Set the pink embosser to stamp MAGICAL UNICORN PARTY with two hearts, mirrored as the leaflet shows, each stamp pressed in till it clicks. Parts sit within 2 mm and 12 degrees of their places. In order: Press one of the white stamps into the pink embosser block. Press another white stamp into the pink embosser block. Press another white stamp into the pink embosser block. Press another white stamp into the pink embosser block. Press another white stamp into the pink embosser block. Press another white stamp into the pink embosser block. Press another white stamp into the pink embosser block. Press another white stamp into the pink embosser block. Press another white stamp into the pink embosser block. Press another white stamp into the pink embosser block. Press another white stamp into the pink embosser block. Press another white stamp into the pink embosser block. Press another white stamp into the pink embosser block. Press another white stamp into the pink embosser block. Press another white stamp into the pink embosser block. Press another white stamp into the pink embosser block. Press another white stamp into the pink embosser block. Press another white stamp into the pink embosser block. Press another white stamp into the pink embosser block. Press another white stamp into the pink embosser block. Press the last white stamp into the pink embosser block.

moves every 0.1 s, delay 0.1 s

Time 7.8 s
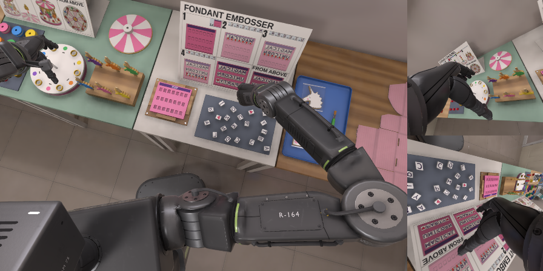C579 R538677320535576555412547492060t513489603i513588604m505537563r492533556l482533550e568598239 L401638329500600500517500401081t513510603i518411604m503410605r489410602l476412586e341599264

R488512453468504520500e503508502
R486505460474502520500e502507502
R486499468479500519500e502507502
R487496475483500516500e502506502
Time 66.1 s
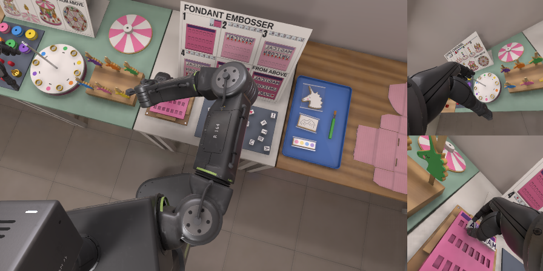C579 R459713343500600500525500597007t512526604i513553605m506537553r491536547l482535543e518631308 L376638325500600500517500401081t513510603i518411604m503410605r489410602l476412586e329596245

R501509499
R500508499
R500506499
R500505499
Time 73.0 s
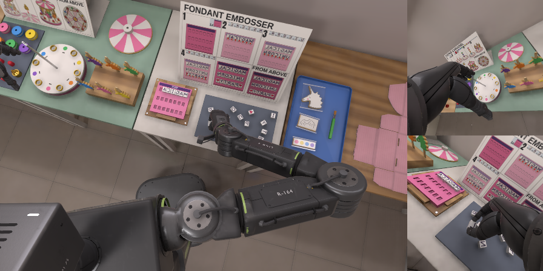C579 R503707308474597501506500600007t512526604i513553605m506537554r492534549l482533544e573631248 L376638325500600500517500401081t513510603i518411604m503410605r489410602l476412586e329597245

R462488554501506500500
R458491551501506500500
R454493548501506500500
R449496543501506500500
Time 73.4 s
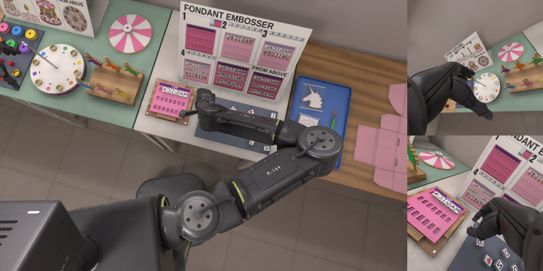C579 R490704326474597502512501599007t512526604i513553605m506537553r492535548l482534543e565635269 L376638325500600500517500401081t513510603i518411604m503410605r489410602l476412586e329597245

R445499538501507500500
R441502531501507500500
R439505526501507500500
R442510519501506500500e444514541
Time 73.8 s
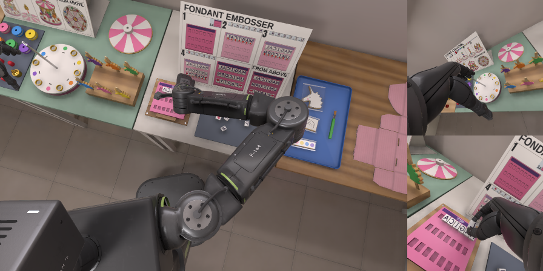C579 R469704340475597505520501598007t512526604i513553605m506537553r492535548l482534543e545640293 L376638325500600500517500401081t513510603i518411604m503410605r489410602l476412586e329597245

R448514515501506500500e447514533
R463517509
R478518504
R491514501
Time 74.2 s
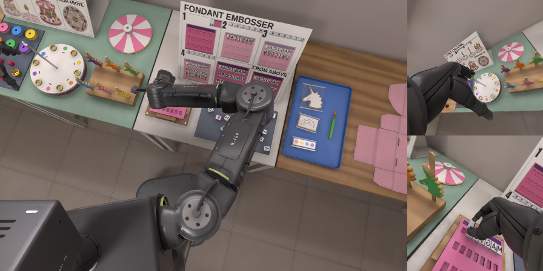C579 R456708344475597506525500597007t513526604i513553605m506537553r492535548l482534543e533643300 L376638325500600500517500401081t513510603i518411604m503410605r489410602l476412586e329596245

R497510499
hold
R501502499
hold
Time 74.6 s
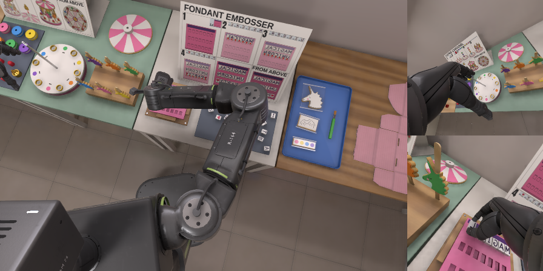C579 R454712344475597507526500597007t513526604i513553605m506537553r492535548l482534543e529646301 L376638325500600500517500401081t513510603i518411604m503410605r489410602l476412586e329597245

hold
hold
hold
hold
hold
R501499499
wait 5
R501502499500501501500
R502505498501502503500
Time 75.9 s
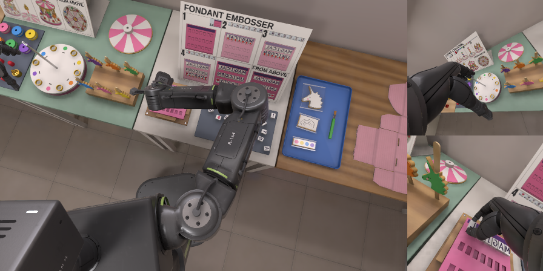C579 R454712344475597507526500597007t513526604i513553605m506537553r492535548l482534543e530646301 L376638325500600500517500401081t513510603i518411604m503410605r489410602l476412586e329597245

R502508498
R502509498
R501508498
R501507499
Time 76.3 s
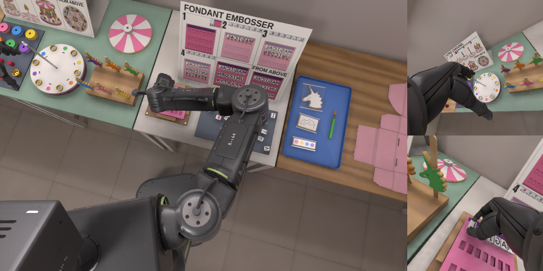C579 R455714344473596508527500596007t513526604i513553605m506537553r492535548l482534543e530648300 L376638325500600500517500401081t513510603i518411604m503410605r489410602l476412586e329597245

R500506499
R500506499
hold
R501502499
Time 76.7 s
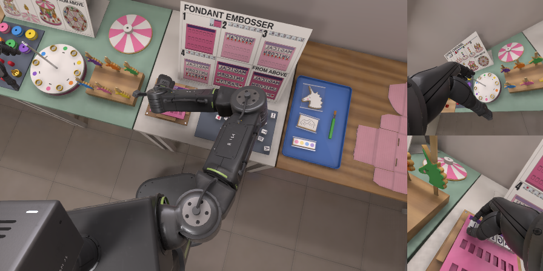C579 R455716344473596508527500596007t513526604i513553605m506537553r492535548l482534543e530649300 L376638325500600500517500401081t513510603i518411604m503410605r489410602l476412586e329597245

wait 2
R501500499t500507498i501493498
Rt499500500i500500501
R501499499t500499500i500501500
R501498499t500498500i500502500
R501495499t500498500i500502499
R502491499t500498500
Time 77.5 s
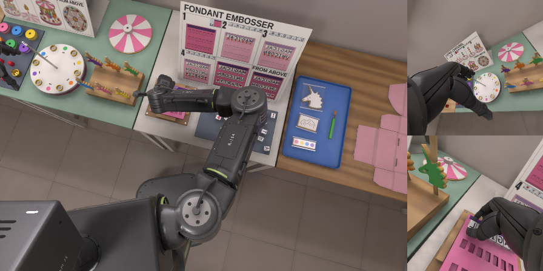C579 R455716344473596508527500596010t513524605i513556606m506537553r492535548l482534543e530649300 L376638325500600500517500401081t513510603i518411604m503410605r489410602l476412586e329597245

R507484496500498499500e509488499
R516478493500495498500t500498500m500499504r500499503l500500502e518482495
R532476487499491497500t500499500m500499506l500499503e535477485
R547479482499487496500m500499506l500499502e547476474
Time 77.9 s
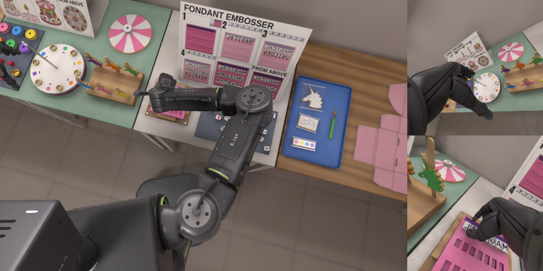C579 R458711343474596507524499597012t513522605i513557605m506537555r492534549l482534544e533646300 L376638325500600500517500401081t513510603i518411604m503410605r489410602l476412586e329597245

R557484478499484494500m499500503r500500505l501499504
R562488475499482494500m499500502r500500504
R563492474499481493500m500500502
R564495474499481493500m500500502r500500502
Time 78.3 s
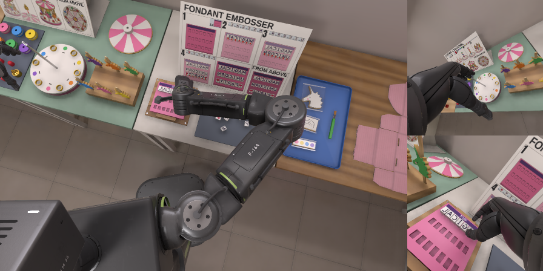C579 R476706336479598502507499600012t512522605i513557605m505536560r492534554l482533549e549639290 L376638325500600500517500401081t513510603i518411604m503410605r489410602l476412586e329597245

R564497475500481493500m500500502l500500501
R564499474500482493500
R563500474500482494500l500500501
R561501475501482494500
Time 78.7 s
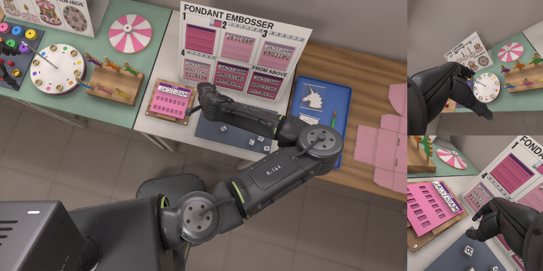C579 R498705328487599499485500599012t512522605i513557605m505536562r492534555l482533550e565634270 L376638325500600500517500401081t513510603i518411604m503410605r489410602l476412586e329597245

R559503476501483494500
R555505477502484494500
R551507479502485494500
R548508481502486495500
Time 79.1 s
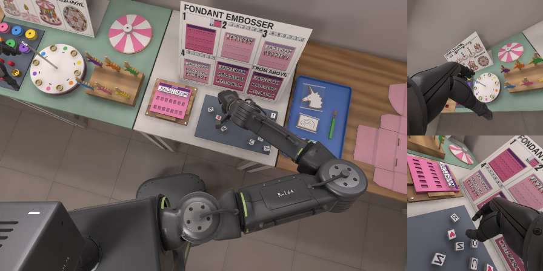C579 R517707321494600498466500594012t512522605i513557605m505536562r492534556l482533550e572631250 L376638325500600500517500401081t513510603i518411604m503410605r489410602l476412586e329597245

R544513483502487495500e502495472
R538517485502489496500e501498482
R525517489501492497500
R513514493
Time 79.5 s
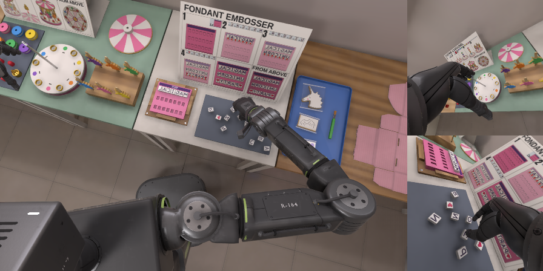C579 R532711315499600500453499588012t512522605i513557605m505536562r492534556l482533550e574629239 L376638325500600500517500401081t513510603i518411604m503410605r489410602l476412586e329597245

R504508497
hold
hold
hold
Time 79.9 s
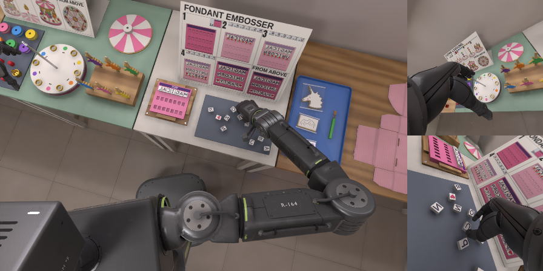C579 R534714315500600500451500587012t512522605i513557605m505536562r492534556l482533550e574629239 L376638325500600500517500401081t513510603i518411604m503410605r489410602l476412586e329597245

hold
hold
R499499499
hold
R498499499
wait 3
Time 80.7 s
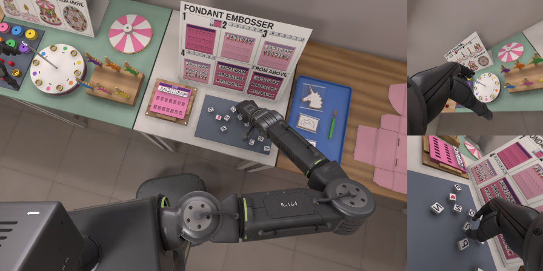C579 R534714315500600500451500587012t512522605i513557605m505536562r492534556l482533550e574629239 L376638325500600500517500401081t513510603i518411604m503410605r489410602l476412586e329596245

R500504500
R500509500
R500512500500499500500
R500511500
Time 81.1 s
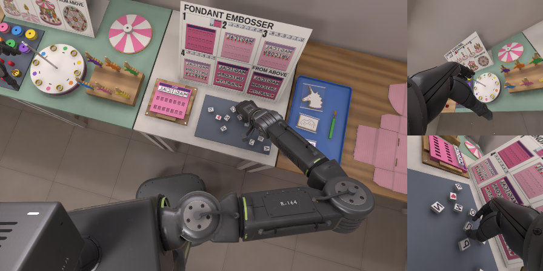C579 R534716315500600500451500587012t512522605i513557605m505536562r492534556l482533550e574630240 L376638325500600500517500401081t513510603i518411604m503410605r489410602l476412586e329596245

R500508500
R500505499
hold
hold
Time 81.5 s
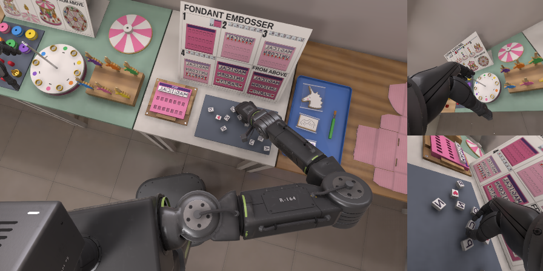C579 R534719315500600500450500587012t512522605i513557605m505536562r492534556l482533550e573630243 L376638325500600500517500401081t513510603i518411604m503410605r489410602l476412586e329596245

hold
Rt500503500i500498500
Rt500505500i500496500
Rt500505500
Rt500505500i500496500
Rt500503499i500497499
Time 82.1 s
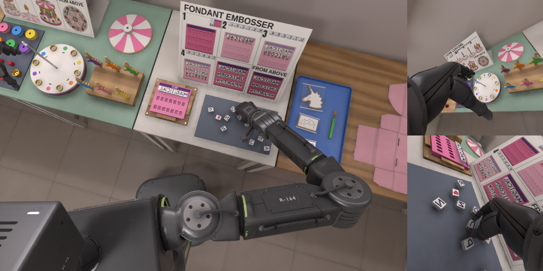C579 R534719315500600500450500587008t513525605i513555605m505536562r492534556l482533550e573630243 L376638325500600500517500401081t513510603i518411604m503410605r489410602l476412586e329596245

Rt501508498i501492498m500501499r500500498l500500499
Rt501513496i502488496m500500497l500500498
Rt501513496i502488496r500500497l501500498
Rt501514496i502487496m500500497l501500498
R500496499m500500497r500500498l501500498
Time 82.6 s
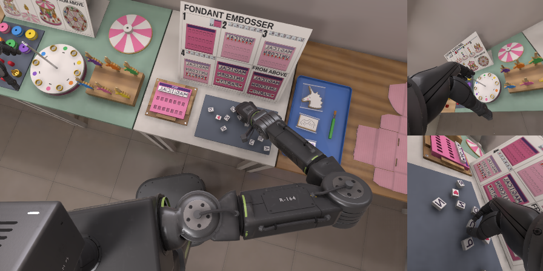C579 R534719315500600500450500587006t513526605i513554605m505536559r492534553l482533548e573630243 L376638325500600500517500401081t513510603i518411604m503410605r489410602l476412586e329596245

R499492499r500500498l500500498
R499485499m500500497r500500498l500500498
R497479500500497499500
R491476502501490500500i502487496m500500497r500500498l500500498
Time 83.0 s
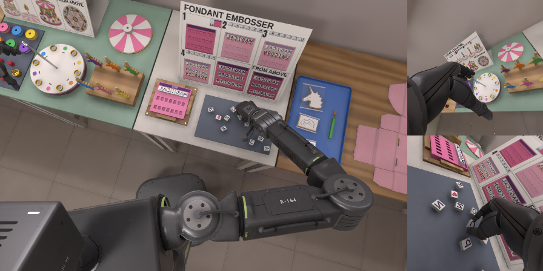C579 R534716315500600500450500587006t513527605i513554605m505536556r492534551l482533546e574630242 L376638325500600500517500401081t513510603i518411604m503410605r489410602l476412586e329596245

R484477503500481500500
R477481505500473500500
R472485506500466500500m500501499r500501498l500501499
R467488507500460500500
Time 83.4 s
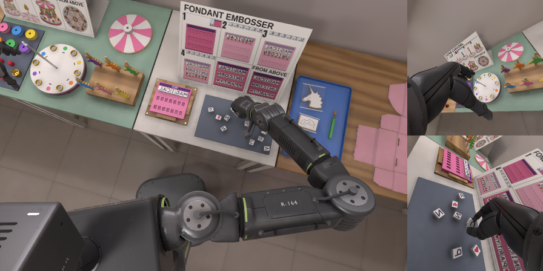C579 R529709316501600500433501574006t512527605i513554605m505536554r492534549l482533544e574629241 L376638325500600500517500401081t513510603i518411604m503410605r489410602l476412586e329596245

R463489508500456500500
R460490509500453501500
R459492509500451501500
R459494509500451501500r499501499l500501499
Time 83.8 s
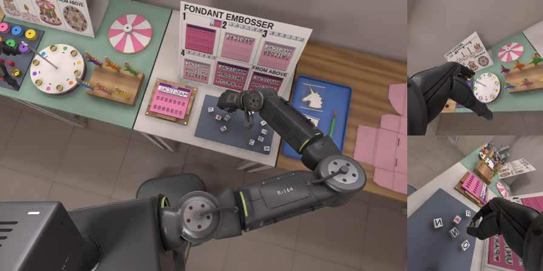C579 R517706319501600500406501533007t512527605i513554605m505537553r492534548l482534544e572631253 L376638325500600500517500401081t513510603i518411604m503410605r489410602l476412586e329596245

R458495509500451500500e475504560
R459497509501451500500
R459497510501451500500
R459499509500451500500
